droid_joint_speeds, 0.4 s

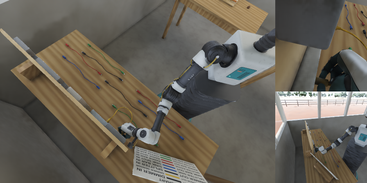R joints 29 21 57 -25 -86 128, 481 -561 73, 33 -27 -91, -62 -78 0, 1, tips 15 34 107, 19 55 109, 6 45 62, -10 43 56, -22 41 51. Torso joints 427. Base. Camera 545 -540 1009, -39 2 -92, -20 97 11

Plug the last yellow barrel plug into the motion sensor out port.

[-0.09, 0.02, 0.14, 0.03, 0.00, -0.06, 1.00, 0.000, 0.000, 0.000, 0.000, 0.000, 0.000, 0.000, 0.000, 0.000, 0.000, 0.000, 0.000, 0.000, 0.000, 0.000, 0.000, 0.001, 0.000, 0.001]
